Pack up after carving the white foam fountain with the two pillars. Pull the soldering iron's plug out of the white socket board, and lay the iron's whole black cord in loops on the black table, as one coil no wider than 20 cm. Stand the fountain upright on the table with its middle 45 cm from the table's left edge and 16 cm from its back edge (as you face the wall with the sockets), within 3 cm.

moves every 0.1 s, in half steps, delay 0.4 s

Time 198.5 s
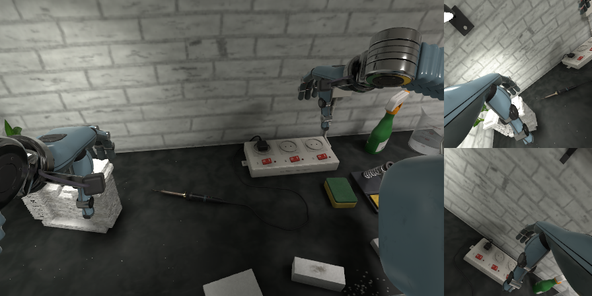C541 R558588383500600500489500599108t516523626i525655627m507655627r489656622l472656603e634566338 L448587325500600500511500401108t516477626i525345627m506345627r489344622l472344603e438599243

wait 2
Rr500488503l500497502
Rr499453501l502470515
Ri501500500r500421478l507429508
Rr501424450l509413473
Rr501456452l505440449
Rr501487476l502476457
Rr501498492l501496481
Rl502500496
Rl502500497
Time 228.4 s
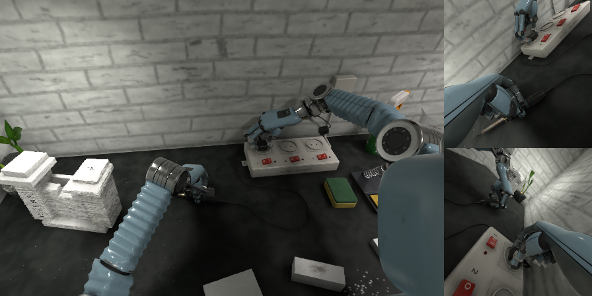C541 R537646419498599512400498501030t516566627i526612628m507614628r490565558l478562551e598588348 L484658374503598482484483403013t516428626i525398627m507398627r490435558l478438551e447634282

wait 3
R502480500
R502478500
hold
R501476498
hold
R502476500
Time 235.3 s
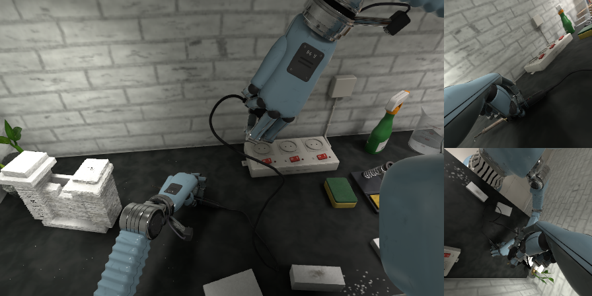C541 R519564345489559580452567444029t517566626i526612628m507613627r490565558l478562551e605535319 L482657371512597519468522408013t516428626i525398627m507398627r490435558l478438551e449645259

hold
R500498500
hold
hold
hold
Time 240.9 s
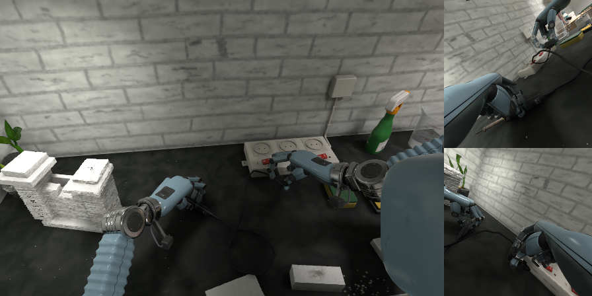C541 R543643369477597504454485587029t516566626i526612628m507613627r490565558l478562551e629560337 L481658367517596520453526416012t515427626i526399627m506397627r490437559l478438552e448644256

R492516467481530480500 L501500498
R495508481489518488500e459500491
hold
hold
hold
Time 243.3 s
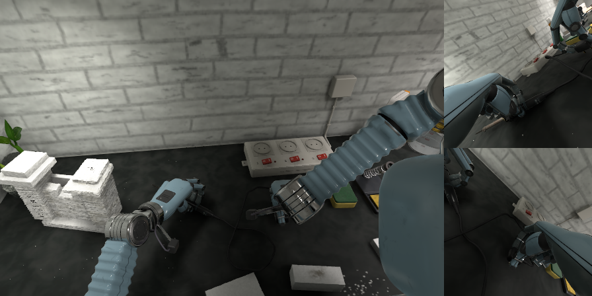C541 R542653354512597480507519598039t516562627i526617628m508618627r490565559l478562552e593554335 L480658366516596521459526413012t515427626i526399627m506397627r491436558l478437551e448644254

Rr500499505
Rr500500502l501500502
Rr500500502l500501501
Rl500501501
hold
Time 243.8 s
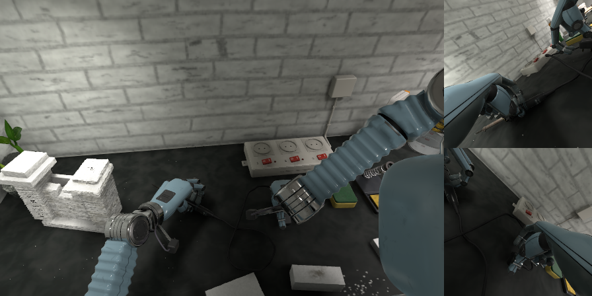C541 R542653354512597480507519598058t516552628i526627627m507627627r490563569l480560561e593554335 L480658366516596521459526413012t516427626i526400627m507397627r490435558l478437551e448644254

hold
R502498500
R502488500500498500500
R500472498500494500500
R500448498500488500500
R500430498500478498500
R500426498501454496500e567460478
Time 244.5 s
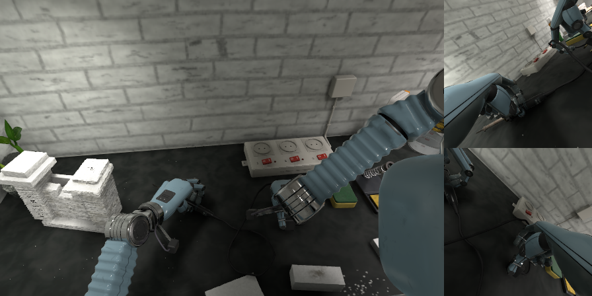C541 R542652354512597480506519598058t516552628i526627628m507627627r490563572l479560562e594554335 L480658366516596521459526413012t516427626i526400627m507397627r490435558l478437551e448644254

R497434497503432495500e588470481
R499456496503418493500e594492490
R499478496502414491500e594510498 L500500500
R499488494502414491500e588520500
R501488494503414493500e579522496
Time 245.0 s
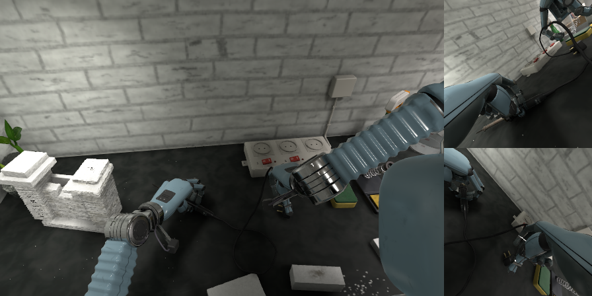C541 R542634354520597487472518594058t516552628i526627628m507627627r490563572l479560562e609545330 L480658366516596521459526413012t516427626i526400627m507397627r490435558l478437551e448644254

R503490493503416493500e567524497
R503490495503422493500e553524500
R501494498503424497500e546542512
R501494498502424500500e546576530
R503498497500422502500e541606544
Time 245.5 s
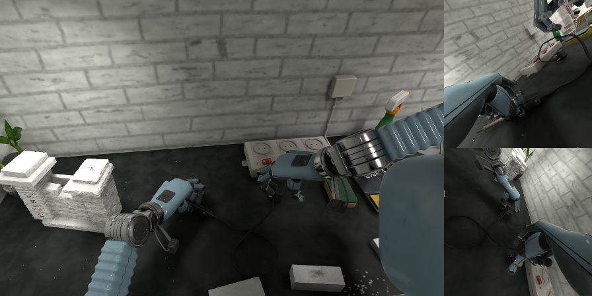C541 R542630353530595512413522544058t516552628i526627628m507627627r490563572l479560562e632549328 L480658366516596521459526413012t516427626i526400627m507397627r490435558l478437551e448644254

R508502498501416504500e525608544 Lt504484493
R508504498501414506500
R507504496500412508500
R506508499497412507500
R504510501497412507500e443552536
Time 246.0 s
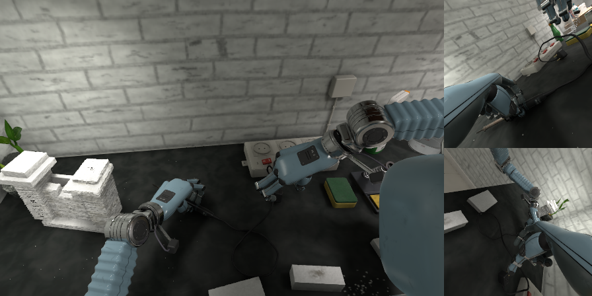C541 R542628354512593534407522472058t516552628i526627628m507627627r490563572l479560562e643570336 L480658366516596521459526413012t516427626i526400627m507398627r490435558l478437551e448644254

R504520501499414506500e432540532
R504538501499418504500
R502544501498432500500
R500540500500456498500
R500526498501476498500
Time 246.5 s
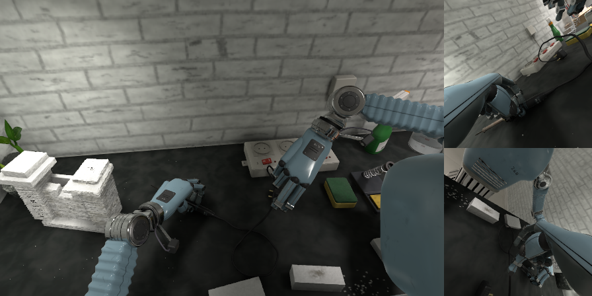C541 R543630354476592530457518411058t516552628i526627628m507627627r490563572l479560562e632587345 L480658366516596521459526413012t517427626i527400627m507398627r490435558l478437551e448644254

hold
R500504498
hold
hold
hold
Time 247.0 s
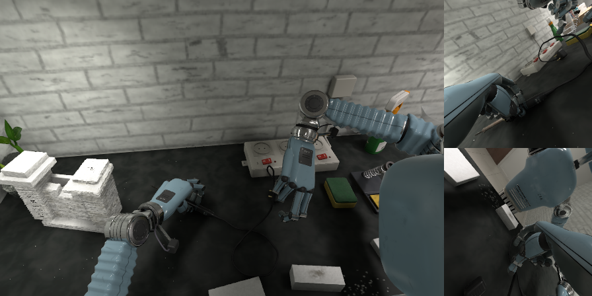C541 R542638353466592519493517402058t516552628i526627628m507627627r490563572l479560562e620594349 L480658366516596521459526413012t517427626i527400627m507398627r490435558l478437551e448644254

R506502509497502505500t499500500
R515504521494504510500t500502500i500499500m500498500r500500499
R522508534493508514500t500501500i500500499m500500501r500500499
R526510541492512518500t500503500i500498500m500498500e528520498
R529512545490512521500t500501500m500499500r500500501e530524495
R527514543490512521500t500499500e525530494
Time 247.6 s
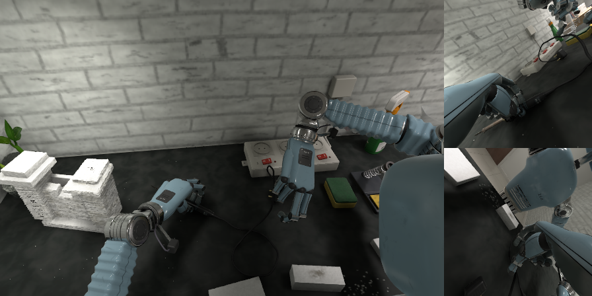C541 R543639355464592518492516402057t516552628i526627628m507627627r490563572l479560562e622595349 L480658366516596521459526413012t517427626i527400627m507398627r490435558l478437551e448644254

R519520539490512521500t500499500e516532496
R510524535490512519500
R501528529490510517500
R495528522492510516500r500500499
R493526514495508514500
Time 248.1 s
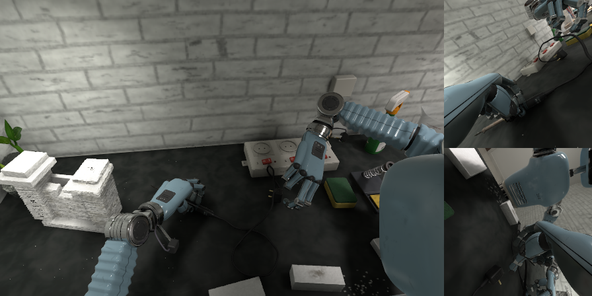C541 R550642366450585514479504402054t516554628i525625627m507625627r490563572l479560562e629603347 L480658366516596521459526413012t517427626i527400627m507398627r490435558l478437551e448644254

R494520510496506509500
R495510505
R498502500500502502500
hold
hold
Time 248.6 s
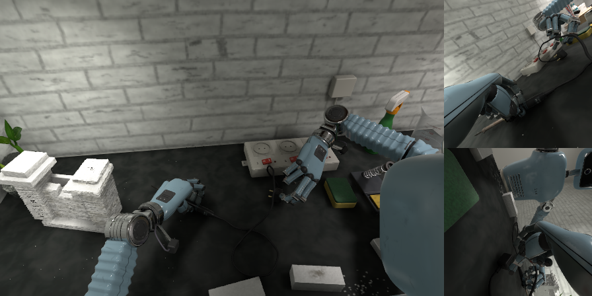C541 R549649372438578512471492405054t516553628i525625627m507625627r491563572l479560562e627612347 L480658366516596521459526413012t517427626i527400627m507398627r490435558l478437551e448644254

R496506501
R492512502
R488518503 Lt502484494i497511496
R488520503
R490518502
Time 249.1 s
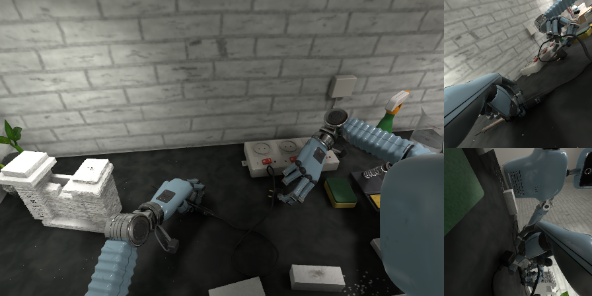C541 R548650373437577513470491405054t516553628i525625627m507625627r491563572l479560562e627613347 L480658366516596521459526413012t517427626i527400627m507398627r490435558l478437551e448644254

R492514502
R496506501
R498500500
hold
hold
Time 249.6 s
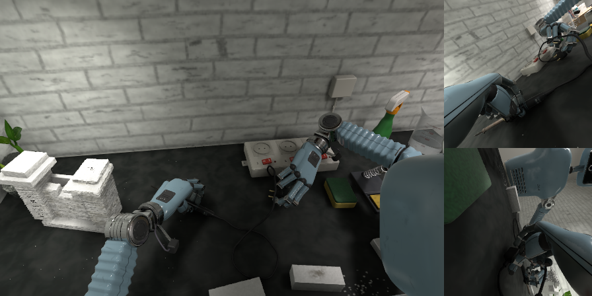C541 R545655374437577513470491405054t516553628i525625627m507625627r491563572l479560562e623615347 L480658366516596521459526413012t517428626i526400627m507398627r490435558l478437551e448644254

Rt500505500i500495500m500495500
hold
Ri500495500m500495500
Rt500504499i500495500m500495500
Rt500504499i500495500m500495500
Rt500499500i500501500m500495500
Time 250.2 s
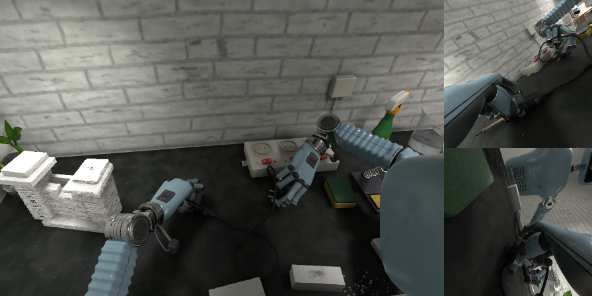C541 R545655374437577513470491405050t516556628i526622627m507622627r491563572l479560562e623615347 L480658366516596521459526413012t517428626i526400627m507398627r490435558l478437551e448644254

Rm500495500
Rt500503500i500498500m500499500
Rt500511499i499493499m500496499r500500497l501500497
Rt501516498i499490499m500494498r500499496
Rt501515498i499490499m500492498l501500496
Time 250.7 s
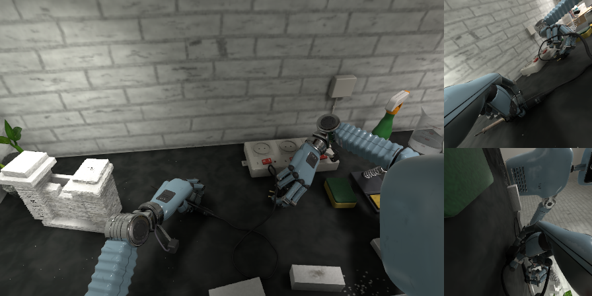C541 R545655374437577513470491405042t516559627i526619628m507616627r491563572l479560562e623615347 L480658366516596521459526413012t517428626i526400627m507398627r490435558l478437551e448644254

Rt501514498i499489499m500491498r500500496l501500496
Rm500490498r500500496
Rt501509499i499491499m500493499r500500496l501500497
Rt501508499r499500496l500500497
R502500500500500498500r499500496l500500497
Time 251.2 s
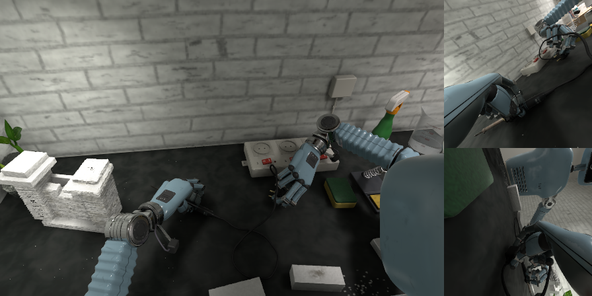C541 R545655374437577513470491405035t516565627i525618628m507615627r491562568l480561559e623615347 L480658366516596521459526413012t517428626i526400627m507398627r490435558l478437551e448644254

R508492498493502489500r499500496l500500497 L505500503497502503500
R514484497485504479500 L510500508491504504500
R522472497475510465500r500501498l500501498 L513498513483506508500
R526464498469516454500t500509499m499492498r500502498 L516496517481506508500
R523460501470524450500t500511499i499490499m499491498l500501499 L518494514483504508500
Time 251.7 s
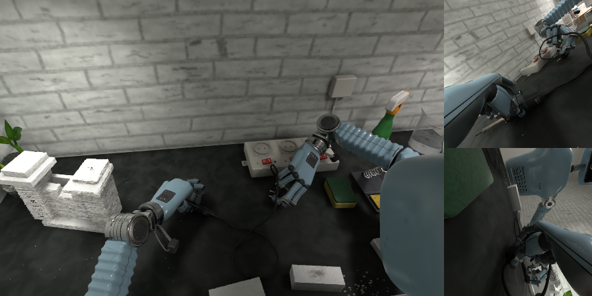C541 R545655374439578512469491405034t516565627i525618628m507615628r490562562l479561554e623614347 L480658366516597521458526413012t517428626i526400627m507398627r490435558l478437551e448644255

R515462501472532451500t501512498i499489498 L515492513485504508500
R511462504473538455500t501513497i499488498m500490497r499502499 L512492509489504507500
R508462506473542457500 L510494508491502506500
R502462510474544461500t501512498 L510494508493500504500
R501468512473546465500 L508494506495500503500
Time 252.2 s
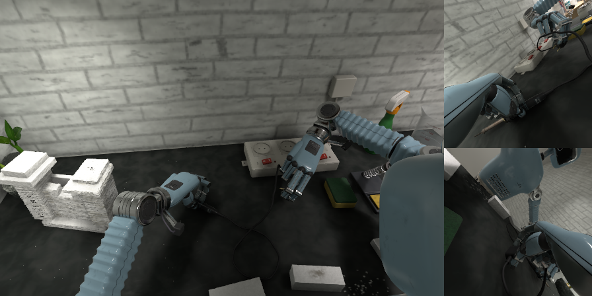C541 R553648373473596497449483416034t516566627i525618628m506615628r491563559l478562551e620605349 L484657369509599505453509412012t517428626i526400627m507398627r490435558l478437551e444635267

R501470514472550468500e520488497 L505496505495500503500
R501470514472550470500e524494496 L507498504497500503500
R499472515471552474500e528498496 L507496504497500503500t501484494i498510497
R498474517470554478500e531500493 L505498503
R500474518469554481500 L504498501498500500500
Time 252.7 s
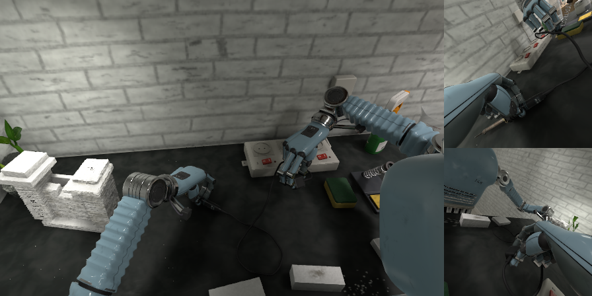C541 R555638374505596474415491449034t516566627i525618628m507615628r490565558l478562551e624599348 L486656371504600497451499413012t517428626i526400627m507398627r490435558l478437551e444632273

R498476517470556485500 L504498501498500500500
R496478517472556486500
R496480517473558488500
R492480518473560490500e550476478
R490482517475560491500e549468474 L502498500500498500500
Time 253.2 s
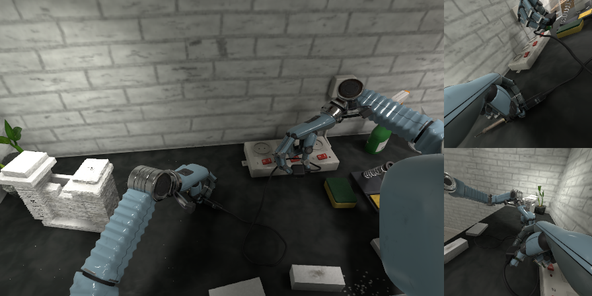C541 R555630378505582444400505499034t516566627i525618628m507615628r490565558l478562551e633597346 L488656372503600494451496413012t516428626i525400627m507398627r490435558l478437551e444631276

R487484513480560492500e545460473
R483488508484562493500 L502498500500496500500
R477492499489564490500 L500500500502494500500
R475494491495564489500 L500500500502492500500
R475496481502554489500 L502498500502492500500
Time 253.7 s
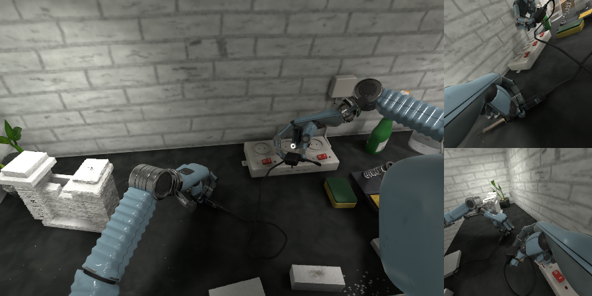C541 R551624382476567429416521549034t516566627i525618628m507615628r490565558l478562551e645590340 L488656372503600493452495412012t516428626i525400627m507398627r490435558l478437551e444631276

R478500474506544488500 L502498500502492500500
R479502470507540488500e463404476 L500500498502492500500
R477504464509536486500e453418482 L500500498504492499500
R476508460510536481500e446446496 L502498500504492499500
R474508461510538479500 L502500500502490500500
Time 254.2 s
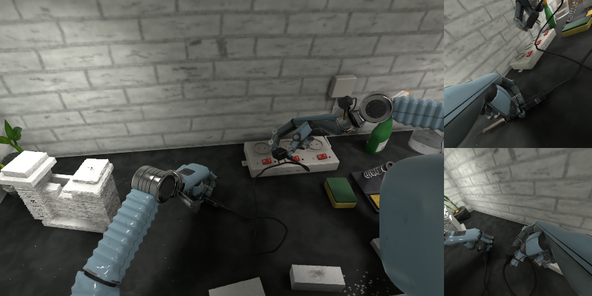C541 R543623381446566448457531584034t516566627i525618628m507615628r490565558l478562551e648570333 L489656372503600495457497410012t516428626i525400627m507398627r490435558l478437551e444631275

R466512452511540475500 L502500500504488499500
R459520440514542470500 L502500500506484499500
R458528434515540470500 L501500498508482498500
R458534436514534472500e337472489 L501502498510478498500
R464544451516516488500e375496492 L503502497512474497500
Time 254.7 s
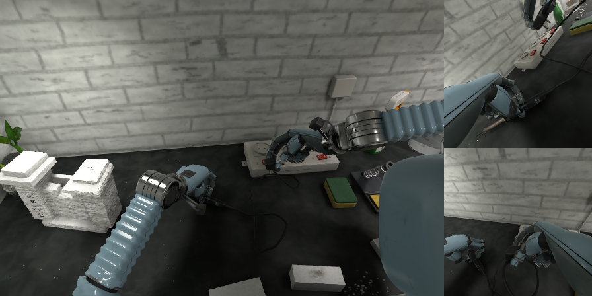C541 R537625373443578474494528596034t516566627i525618628m507615628r490565558l478562551e631553332 L489656373505600497466499406012t516428626i525400627m507398627r490435558l478437551e444633273

R470556468520494508500e434532517 L503504497516468498500
R482558492517476527500r500500499e513580556 L505504497516468500500
R489552513510462541500t502511498i499489498e595624580 L505504495515472501500
R494544526503456549500t502512498i499488498e646654571 L503504497515474501500e516524496
R499540531500456551500e663668540 L503504497515478501500e530544495
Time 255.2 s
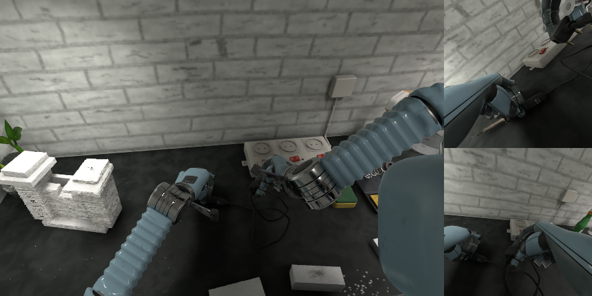C541 R526635359455589501523511597034t516566627i525618628m507615628r490565558l478562551e597551333 L489656373506599508487509401012t516428626i525400627m507398627r490435558l478437551e447640268

R502532528497464542500t500513498e640644508 L503504495511482502500
R505524523497474530500e596606490 L503504495507486503500
R504512518498486519500e551562488
Re523526495 L500504498500498500500
hold
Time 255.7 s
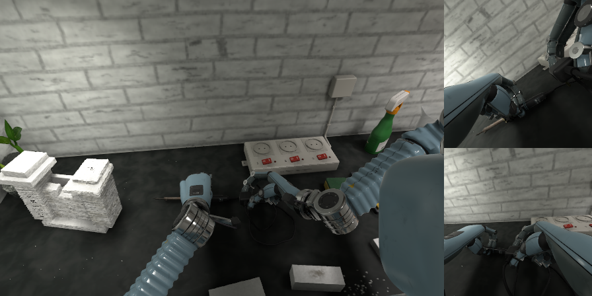C541 R521648363426565484484507599034t517566627i526618628m507614628r490564557l478562551e630589346 L490658372503597524512524404012t516428626i525400627m507398627r490435558l478437551e454652266

Rt501508499i499491499m500492498l501501499 L500502500500500500500
hold
R500500500
Le485482499
Le469458501
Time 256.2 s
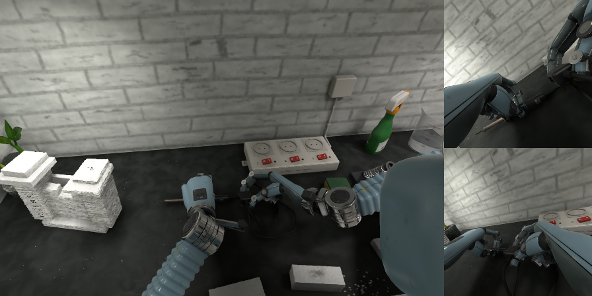C541 R522650365421557476475506597034t516566627i526618628m507615628r490564557l478562551e636596345 L490658372501596527516526405012t516428626i525400627m507398627r490435558l478437551e456654266

Le462444503
Le462440505
L500502498e466440506
Le476456504
hold
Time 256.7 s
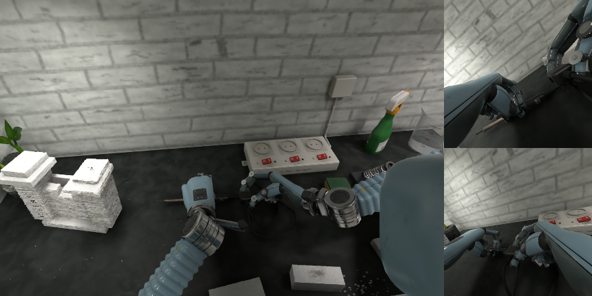C541 R522650365421557476475506597034t516565627i526618628m507615628r490565557l478563550e636597345 L490658372500596527516526405012t516428626i525400627m507398627r490435558l478437551e450646267

hold
R503500503500490500500e519506493 L499502504500494500500
R505502505500482500500e530514489 L498502509500490500500
R509506504498486499500t501510499i499490499 L499502513500486500500
R507506503497494497500t501511499m499491498e511502495 L497502513502482500500
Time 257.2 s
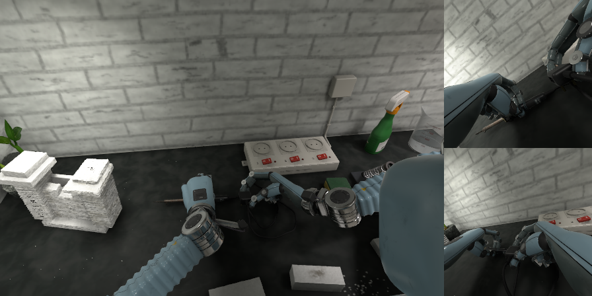C541 R522650365421557476475506597034t516565627i526618628m507615628r490565557l478563550e636597345 L490658372501596527516526405012t516428626i525400627m507398627r490435558l478437551e445637268

R501506498497508495500t501510499m499492498e496510501 L498502511502486501500
R498508490494522491500t501510498i499489498m500490498e479518509 L499502506500492502500
R495508487494528491500t501511498m500490498e470524513 L499502504500494500500
R493510487494528491500t501513498i499488498m500489498e462532513
R492508494494524493500t501514497i499487498m499488497e463532511 L498502500
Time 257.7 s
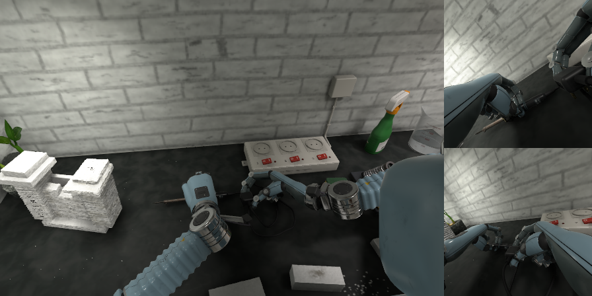C541 R523651366425558469467508594034t516566627i526618628m507615628r490565557l478563550e640599343 L489658375497596528527528408012t515428626i525400627m507398627r490435558l478437551e449643274

R491508498495514495500t501515497i499486498e473524506 L497502497t503483493i499509497
R492508508498496500500e500512500 L499502494498502499500
R495506515503480503500t501511499i499489499m500490498e523500493 L500502490498506499500
R499504521505474505500i499489498e533494490 L500502490498506500500
R499500521506472507500t501512498i499488498m500489497e532492488 L502502489498506500500
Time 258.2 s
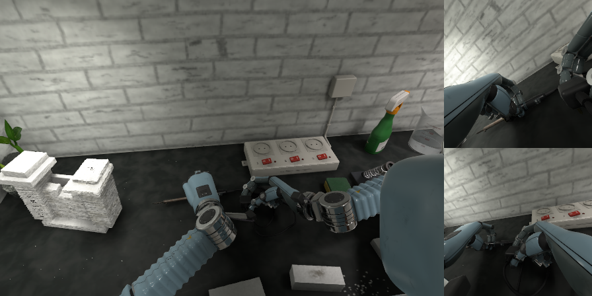C541 R521653364423562483490515598033t516566627i526617628m507615628r490565557l478563550e632606346 L489658376496596528530528409012t515428626i525400627m507398627r490435558l478437551e450643274

R502502516503474505500t501514498i499487498m499488497 L500502490498506499500
R503500512503478505500t502515497i498486498 L500502490500506498500
R502498508
hold
R500498502500500500500t501513498i499487498
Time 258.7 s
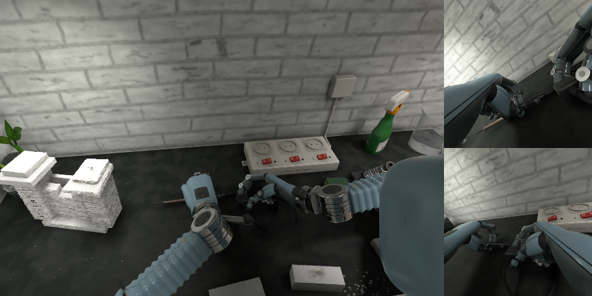C541 R520655368426560469470512595033t515566627i526617628m507615628r490565557l478563550e638605344 L489658373498596527526527407012t516427626i526400627m507398627r490435558l478437551e448640271

Rt501510498i499489498m500490497
hold
hold
R500500500502498500500 L501502498
R498500500504496499500 L501502496
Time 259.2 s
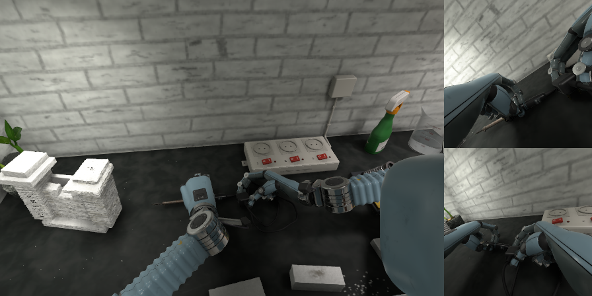C541 R521655369427559464463510592033t516566627i526618628m507614628r490565557l478563550e640605343 L489658372499596527524527407012t516427626i526400627m507398627r490435558l478437551e447640269

R499498502505492497500 L503502493
R499498504507488496500 L502502491
R499498506509488496500 L504502489
R499498504509488496500 L504502491
R499498502507490496500 L503502493498500500500t504484494
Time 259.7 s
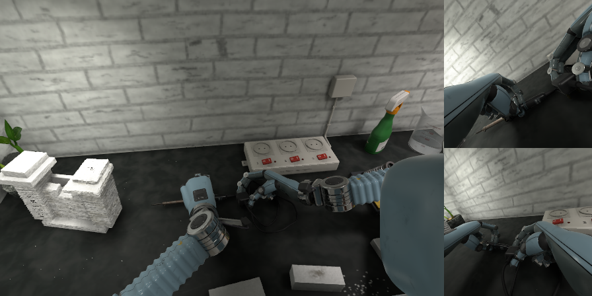C541 R520655369429560464461509592034t516565627i526617628m507614628r490565557l478563550e639603344 L489658372499596527524527407012t516427626i526400627m507398627r490435558l478437551e447640269

R499498504505494497500 L501502494
L501502496
hold
hold
Rt501508499i499492499m500493498
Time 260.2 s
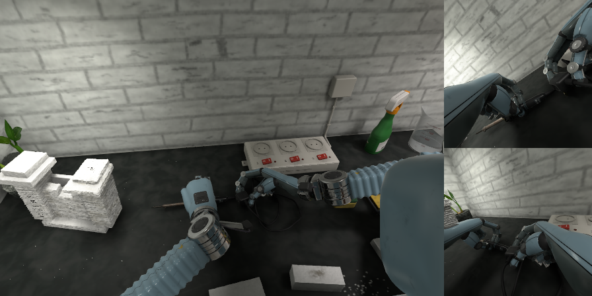C541 R520655370435566461452504587034t516565627i526617628m507614628r490565557l478563550e638600344 L489658370498596527524526407012t516427626i526400627m507398627r490435558l478437551e447640268

Rt500503500i500497500m500497500
Rt500499500i500501500m500501500l500500501
Rt500497500i500503500m500503500l500500501
Rt500495501i500505500m500505500l501500500
Rt500490501i500508499m500508499r500499506l501498504
Rt500490501m500506499r500499505l501499504
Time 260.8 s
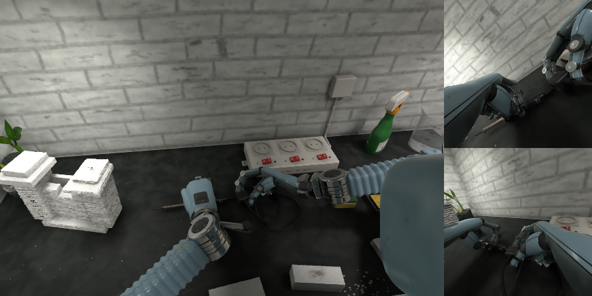C541 R520655370436566461451503587036t516564627i526618628m507615629r490565557l478563550e638600344 L489658369498596527524526406012t517427626i526400627m507398627r490435558l478437551e447640268

Rt500495500i500500499m500503499r500499509l501498507
Rt500499500i500497500r500500505l501500503
Rt500501500i500496500r500500503l502498505
Rr500500503l502499504
hold
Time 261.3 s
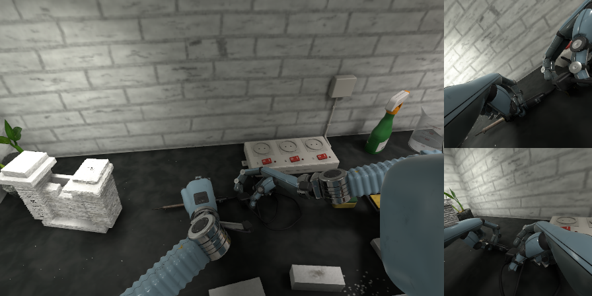C541 R520655370436566461451503587054t516554628i526626627m507623627r490563563l478561556e638600344 L489658369498596527524526406012t517427626i526400627m507398627r490435558l478437551e447640268

Rr500500503
Rr500500503l500501501 Lt501488496i498507498m499508498
R504490499l500501501 Lt500496499i499502500m500503500
R508478498 Lt500501500i500499500m500499500
R512470499 Lt500503500i500497500m500497500
R512464499501498498500 Lt500504502i500495500m500495500
R516454496504496493500 Lt500513500i500482500m500483500r500501506l501502504
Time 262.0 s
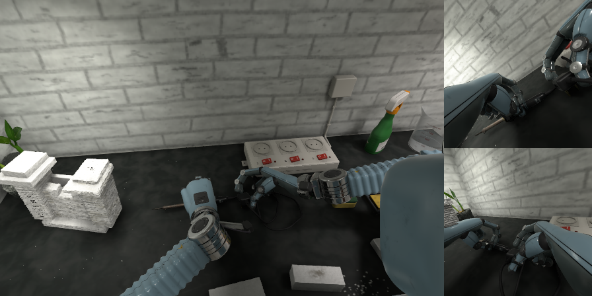C541 R520655370436566461451503587051t516555628i526623627m507623627r491563570l479560562e639599344 L489658369498596527524526406013t517428626i526399627m507398627r490435558l478437551e447640268

R517444494505494486500e494400485 Lt501516499i500480500m499481500r500501505l502503506
R517436492506492482500e482374477 Lt501511498i500486500m499487500r500501509l501501505
R517434492506490482500e475366465 Lt501504500r500500505l502502505
R515448494505492485500e479392464 Lt500505500r500499505l502501504
R510462498504494489500 Lt500502499m500501500r500500503l502501504
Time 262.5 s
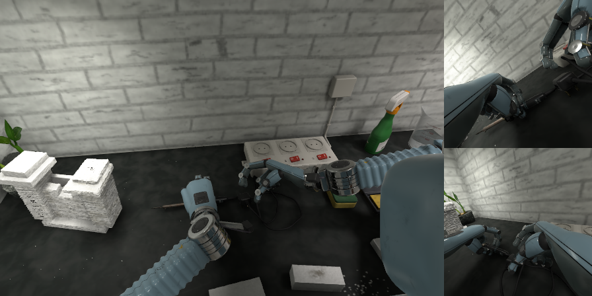C541 R524645370439569462450503586051t516555628i526623627m507623627r491563571l479561563e640583341 L489657370498596526524526406030t517433627i526387628m508386628r490436561l478438553e447639268

R503480497503496493500 Lt500503499i499501500r500500503
Lt500501500r500500503l500499502
hold
Lt499501501
Lt499504500
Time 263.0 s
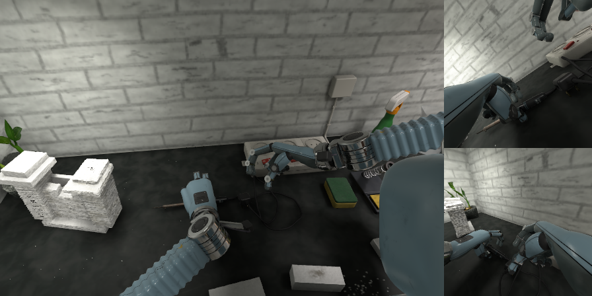C541 R528631368451578461445506583051t516555628i526623627m507623627r491563571l479561563e636560334 L489658369499597526524526406047t518441625i526378627m507378627r490437569l480441561e447640268

Lt499502500
Lt499501500
hold
Lt499500500
Lt499501500
Lt499500500
L500502500t499504500
Lt499503500
Lt500501500
hold
Lt500501501
Lt499505501
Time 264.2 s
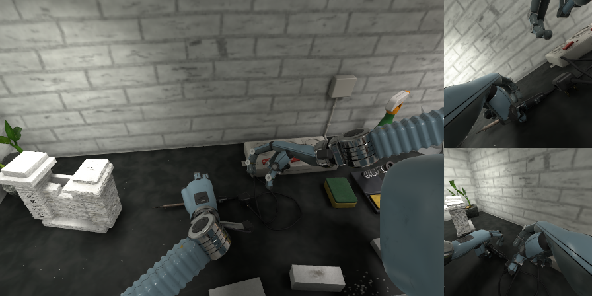C541 R528631368452578461445507583051t516555628i526623627m507623627r491563571l479561563e635559334 L489658369499597526524526406046t517440625i525379627m507378627r490437571l479440563e447640268

Lt500503500
Lt500502500
Lt500501500
Lt500501501
Lt500501500
hold
Lt499504500
L500502500t499502500
hold
Lt499502500
Lt500501501
Lt500501500
hold
Lt500502500
hold
Lt500501501
Lt500501500
hold
Lt499502500
hold
Lt499501501
Lt500501500
